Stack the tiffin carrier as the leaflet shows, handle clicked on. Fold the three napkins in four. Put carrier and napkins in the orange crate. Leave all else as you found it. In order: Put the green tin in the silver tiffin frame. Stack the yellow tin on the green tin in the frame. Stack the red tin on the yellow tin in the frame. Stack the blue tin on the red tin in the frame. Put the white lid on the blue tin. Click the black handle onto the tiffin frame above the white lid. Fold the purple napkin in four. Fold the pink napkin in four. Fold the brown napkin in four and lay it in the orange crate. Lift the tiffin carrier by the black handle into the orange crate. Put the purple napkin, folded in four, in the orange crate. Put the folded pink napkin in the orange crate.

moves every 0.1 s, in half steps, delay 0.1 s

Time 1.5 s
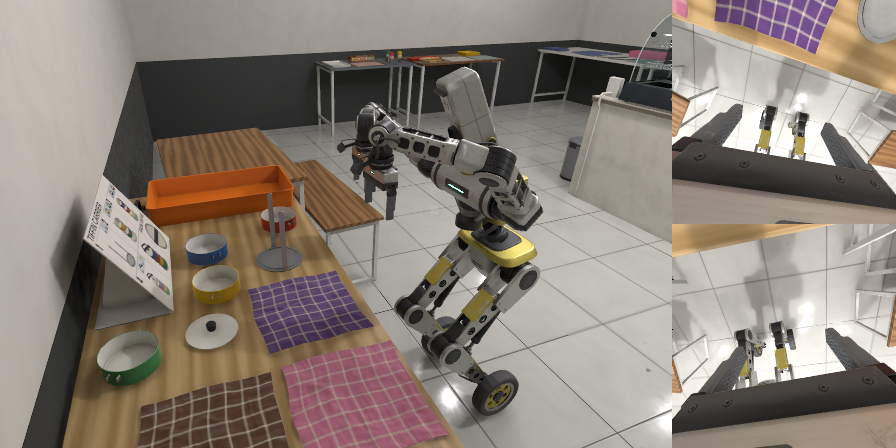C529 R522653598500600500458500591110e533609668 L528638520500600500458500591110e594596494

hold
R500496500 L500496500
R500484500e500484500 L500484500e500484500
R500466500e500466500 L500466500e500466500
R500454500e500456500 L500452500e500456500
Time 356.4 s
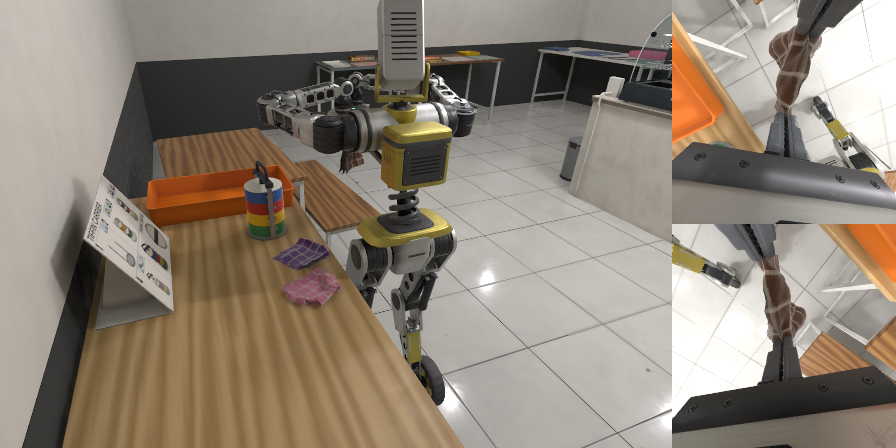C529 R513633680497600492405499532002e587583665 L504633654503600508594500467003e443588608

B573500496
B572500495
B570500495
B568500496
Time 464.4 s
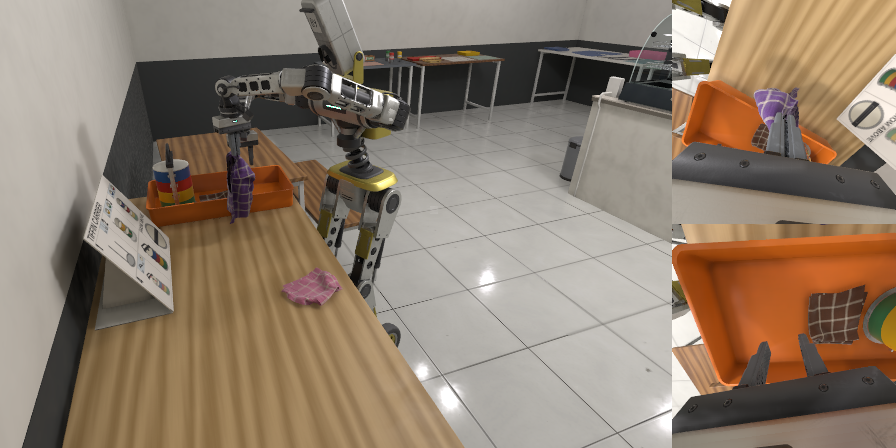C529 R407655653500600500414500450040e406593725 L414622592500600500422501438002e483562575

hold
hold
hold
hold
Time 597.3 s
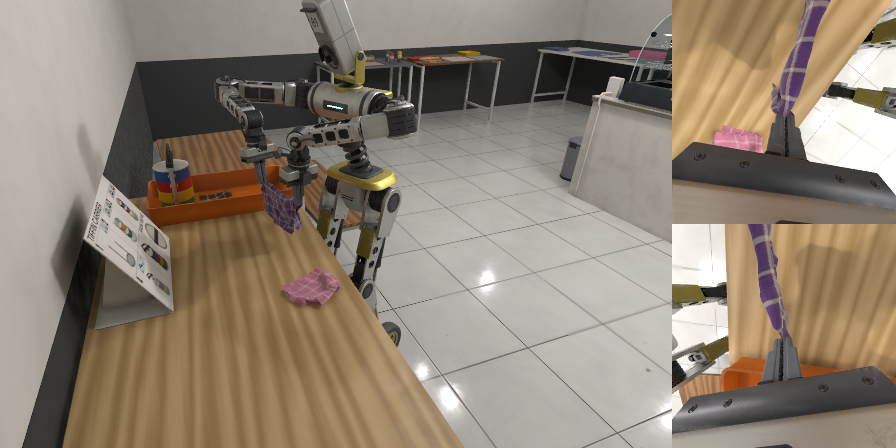C529 R433650597509599489423500436002e394584666 L467650554493599510576500565001e540579532

hold
hold
R500502500502500496500 L500500500501500497500
R502504499506500494500 L500502500504500495500
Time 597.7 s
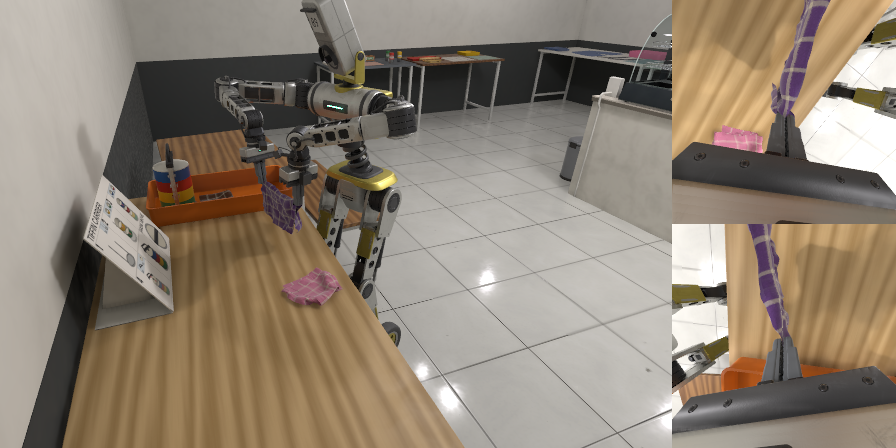C529 R433650597510599489423500436002e394584666 L467650554493599510576499565001e540579532

R502506499508500491500 L500506500508498491500
R501506502511498487500 L500508500511498487500
R499508503513500483500 L501510502514500485500
R501512502515500482500 L501510502515500482500
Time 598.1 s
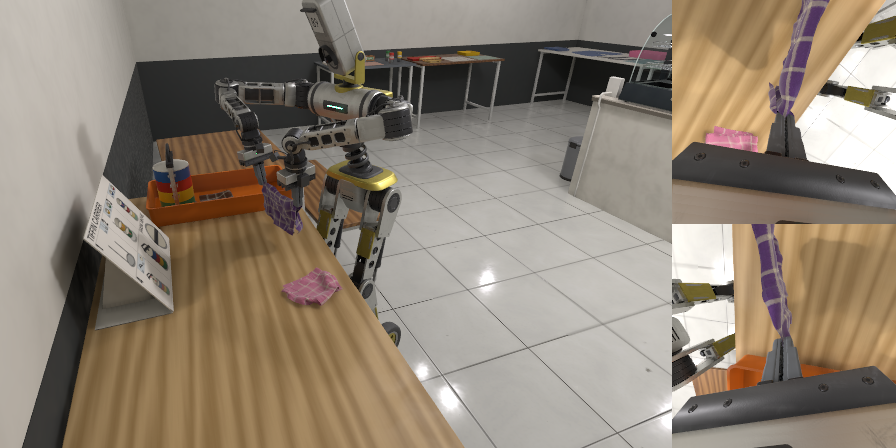C529 R433651597518598496424511436002e394586664 L467651554500599516575490565001e537580532

R502512499517500481500e503512485 L501512502517500481500
R500512500516500479500e503512485 L501512502517500481500
R500510500513500483500 L501510502515500482500
R501510502511500487500 L500508500512500484500
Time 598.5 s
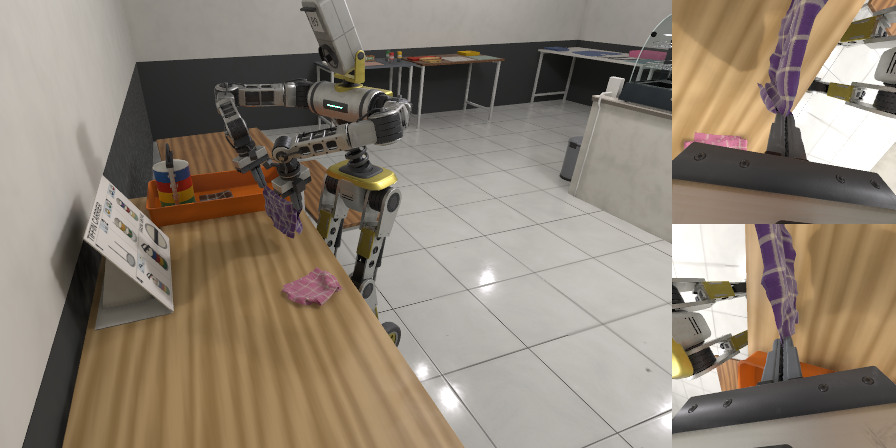C529 R433653597530595506426527438002e394589661 L468653554512596526573474563001e531583533

R501508502510500490500 L500508500507500489500
R500504500507500492500 L500504500506500494500
hold
hold
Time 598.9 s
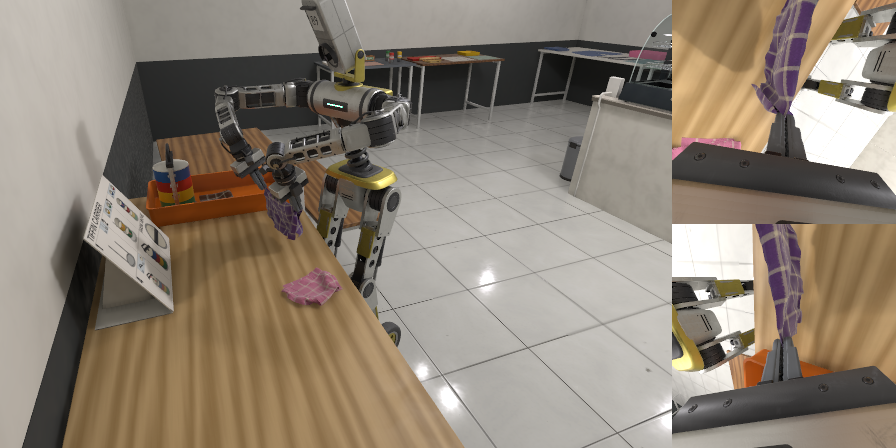C529 R433655597538592513429538440002e395591659 L468654554520592533570463560001e526585534

hold
hold
hold
hold
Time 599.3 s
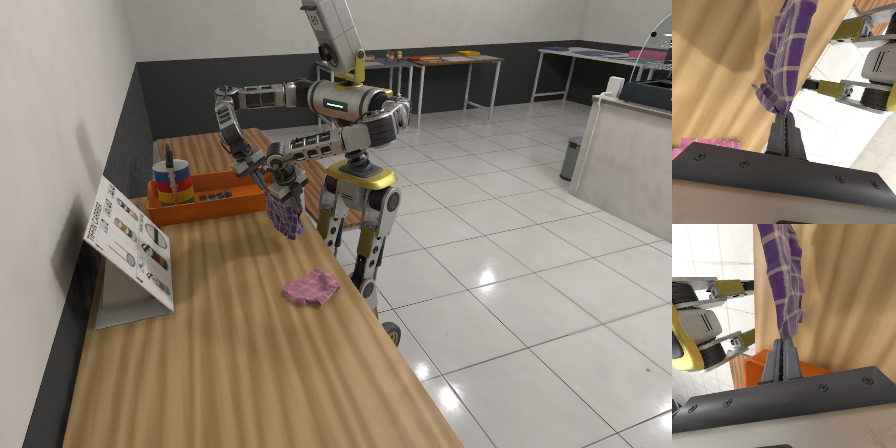C529 R434655597538592513429538440002e395592659 L468654554520592533570463560001e526585534

hold
hold
hold
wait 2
R505500497 L504502495
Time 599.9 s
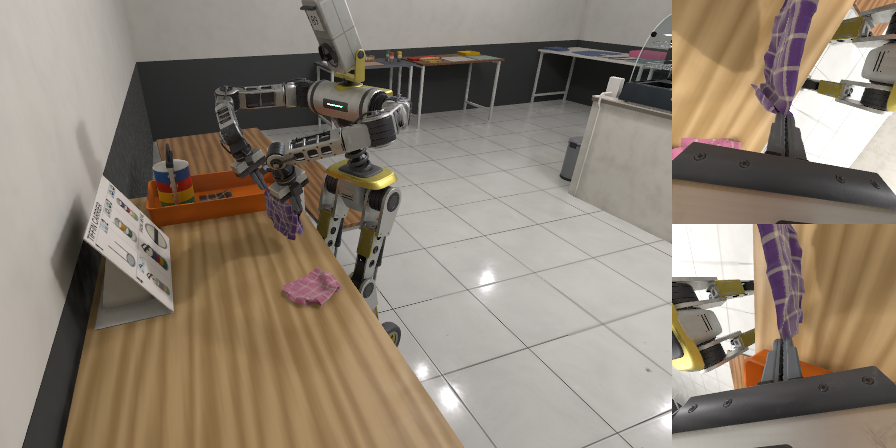C529 R434655597538592513429538440002e395592659 L468654554520592533570463560001e526585534

R509500492499500503500 L511502491
R515502487 L517504486498500501500
R518502483498500504500 L519508485497500502500
R519506482496500505500 L518512483496500505500
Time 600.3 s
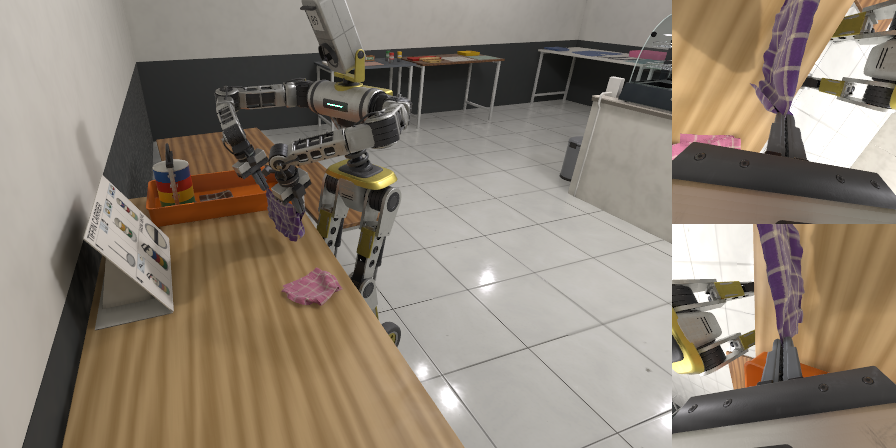C529 R436655595537592512429536440002e395591657 L470655552519593532571464561001e529586533

R518506483494500506500 L518516483494500506500
R512510489494500506500 L513520490494500506500
R506512494494500506500 L505524497495500507500
R501516502493500508500 L501530502495500507500
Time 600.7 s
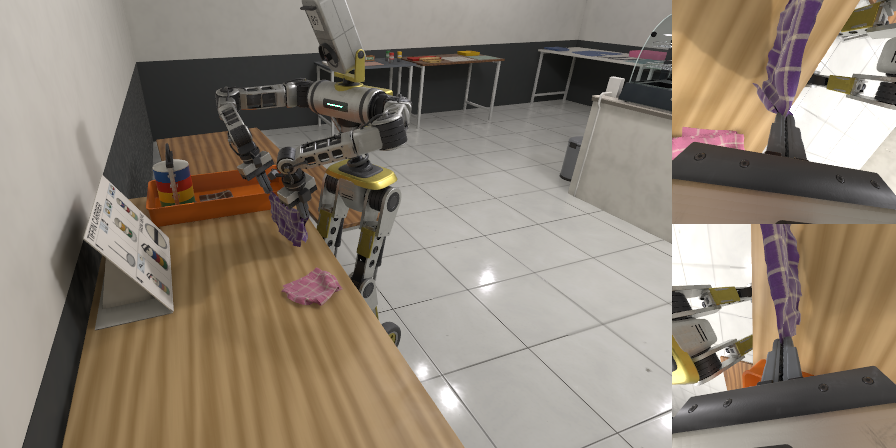C529 R439657592533594508427531439002e397592654 L473659549515595529572469562001e533586532

R499516505493500508500 L499532505493500508500
R494512513 L494524513494500506500
R489508518497500502500 L489514518e488498503
R484504523498500501500 L484508523
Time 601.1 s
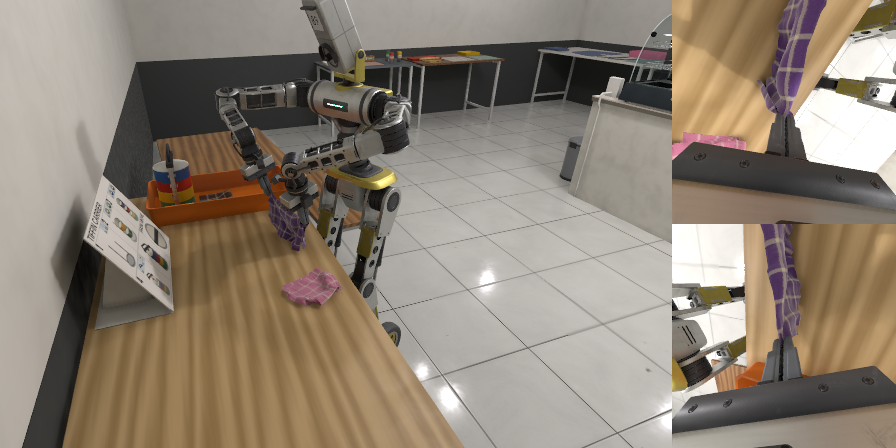C529 R439660593529596505426525438002e396592656 L473664550511596525573475563001e535589532

R481502527 L479506528
R477502525 L477504525
R475502521502500499500e493494525 L475502521
R472500516 L472500516502500499500
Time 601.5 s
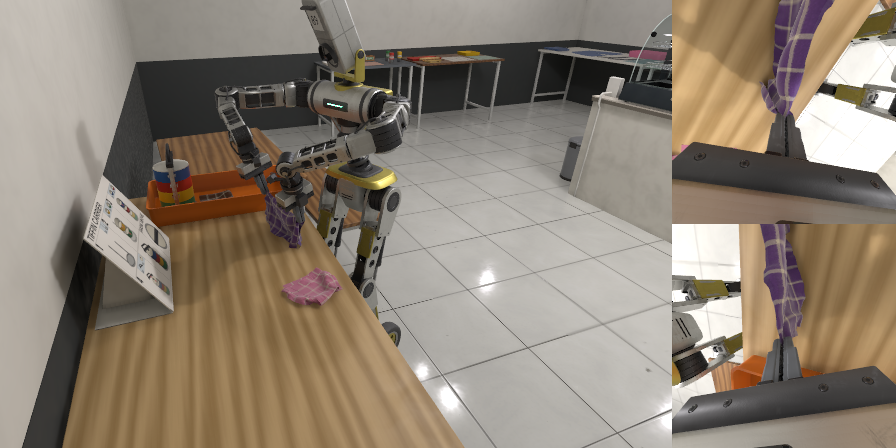C529 R435660598528596504426524438002e394592662 L469666556511596525573475563001e530589533

R469500514502500499500 L470500513
R468502509 L467500507502500499500
R471504505501500497500 L469502506
R474504503502500496500 L474502503502500499500
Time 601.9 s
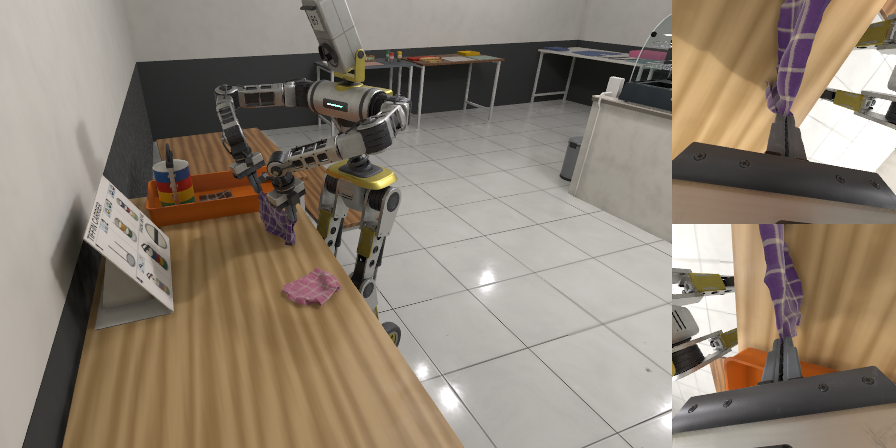C529 R428661601529596505426526438002e393592666 L461666558512596526573474563001e524590534

R478504501 L478502501
R481504499 L483500498502500499500
R488502500 L487500498
R493502500
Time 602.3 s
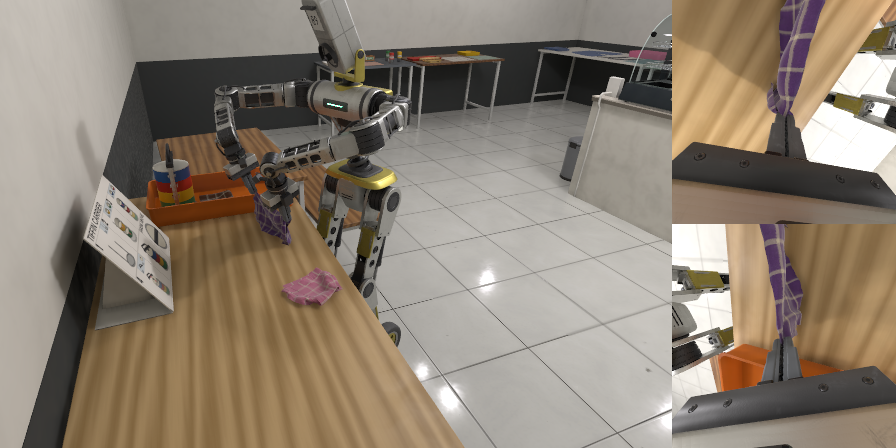C529 R423662602531595506426528438002e393593667 L457666558513595527573472563001e519591536

hold
R500500500
hold
L500500500499500498500
R500498500 L499496498
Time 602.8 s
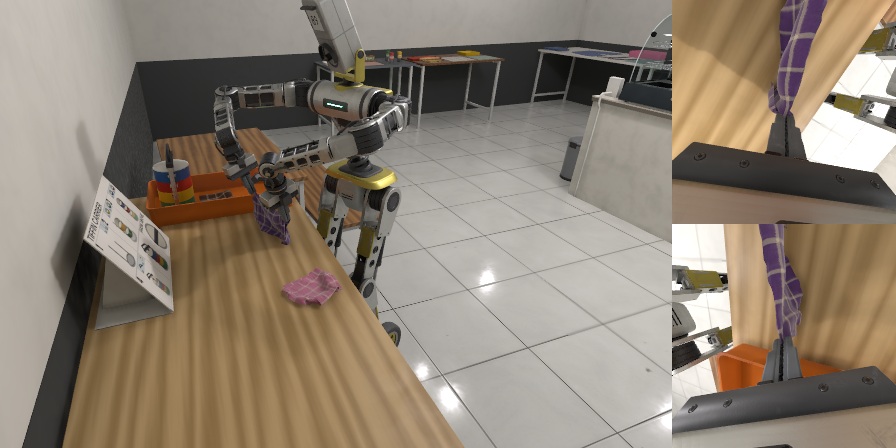C529 R423662601530595506426528438002e393593667 L457666559513595527573473563001e518592537

R498492497499500503500 L498488497497500502500
R496488493496500505500 L496478493497500506500
R494482490494500506500 L494472490495500507500e510474497
R489482485493500508500 L491468484493500508500
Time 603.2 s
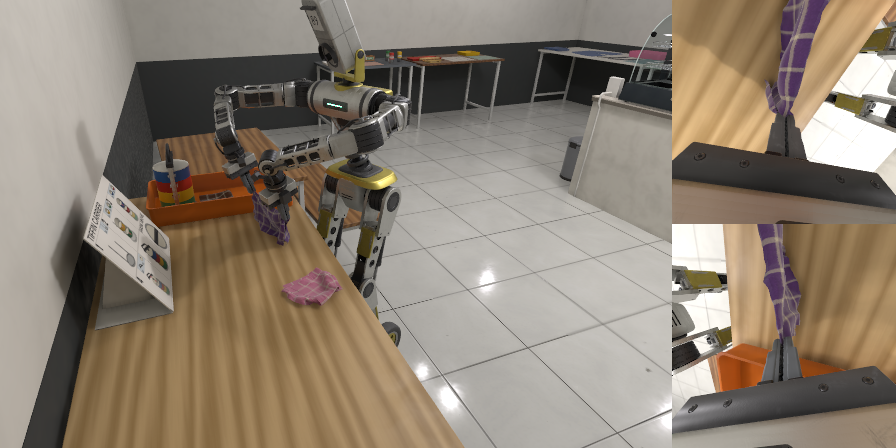C529 R422660601529596505426526438002e393592667 L456664558511596525573475563001e519590536

R486480480491500512500 L488468479490500510500
R486482471489500513500 L486470471489500513500
R483484463487500514500 L482476464487500514500
R479488456487500514500e505482481 L479482456487500514500
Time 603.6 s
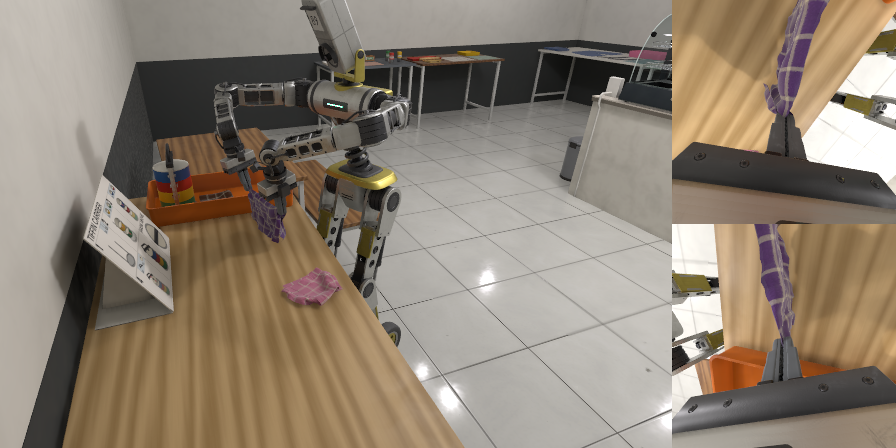C529 R420656597521598499424516436002e393589667 L454657553504598519575485564001e521585536

R477490453487500517500e505484476 L479484452487500514500e512488497
R475492452487500517500e506490478 L478488450487500517500
R474494455487500514500 L473492453487500517500
R469502458487500517500 L469502458487500517500
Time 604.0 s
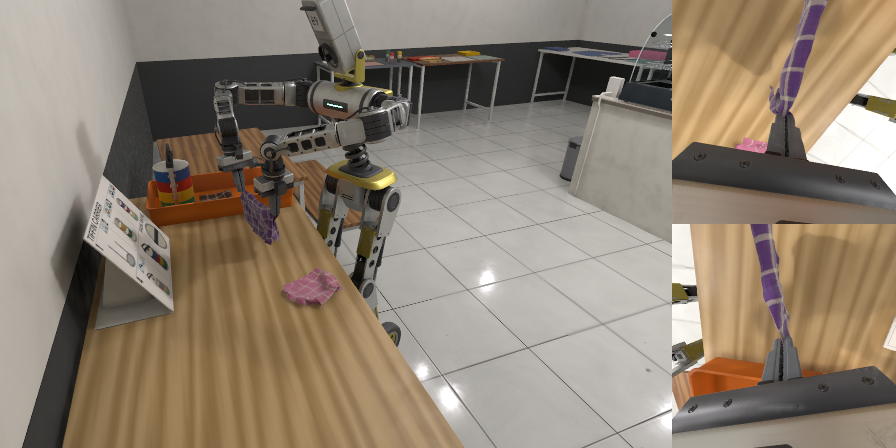C529 R416654588511599491423503436002e394587662 L450654545494599511576497565001e524583535

R464506461483500522500 L462506462483500519500
R468520472481500523500 L470520471480500521500e503502498
R484534488481500523500 L486534487480500521500e513502495
R502542503483502519500 L504540502483500522500e523504491
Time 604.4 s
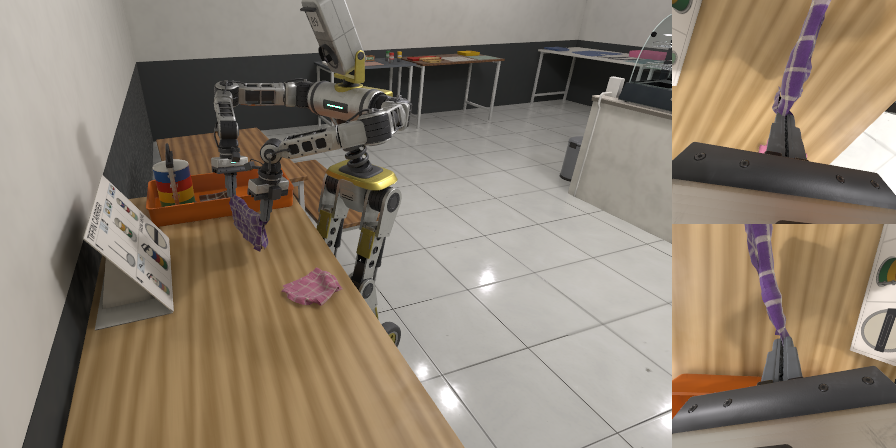C529 R408656579496597478425483437002e395587660 L443655536479598498575517564001e524584535

R517542513485500518500 L517542513485500518500
R525538520487500514500 L524538521487500514500
R529536522492500509500 L527538523492500509500
R529534522494500506500 L528536525495500507500
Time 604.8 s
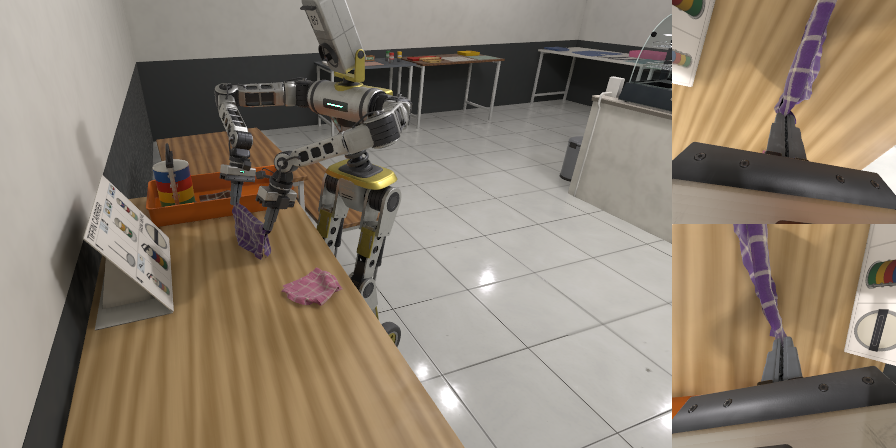C529 R411664581484593467428466440002e394590662 L445664538467593487572534561001e529585533

R529534522496500505500 L528534525497500506500
R528534525496500505500 L530534524498500504500
R528536525496500505500 L529534522498500504500
R530536524498500504500 L527536523498500504500
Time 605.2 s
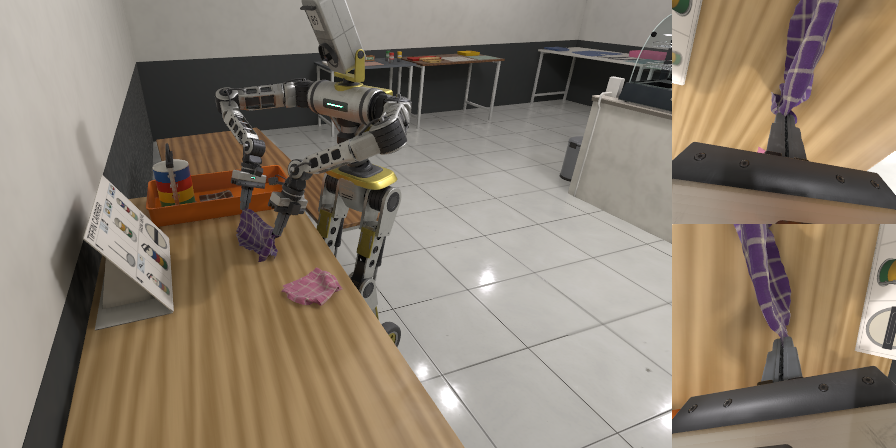C529 R416671585480591464429462441002e394595664 L450670542463591484570539560001e533589532

R529534522499500503500 L527536523497500502500
R530532524499500503500 L530534524497500502500
R531532526 L531532526
R531530526497500502500 L531530526499500503500
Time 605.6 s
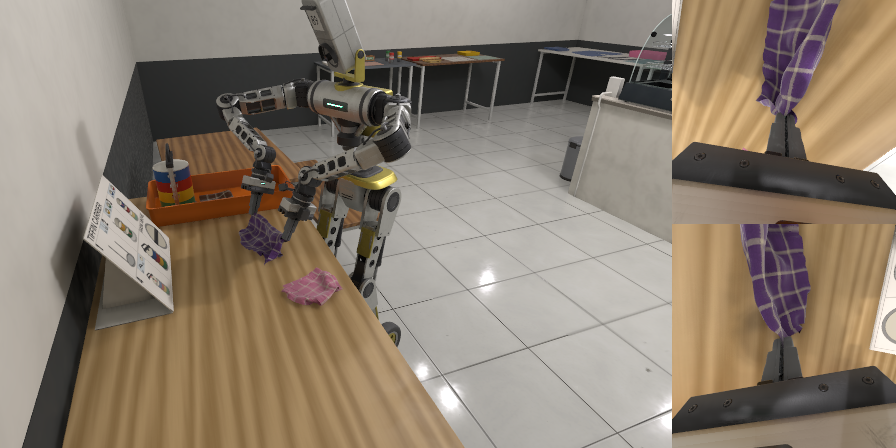C529 R423679591478590463430458442002e394601664 L457679548461590482569542559001e536594531

R531530526e505524497 L531530526e512520500
R528528525 L530528524498500501500
R525524520 L526522522
R521518516 L522518517
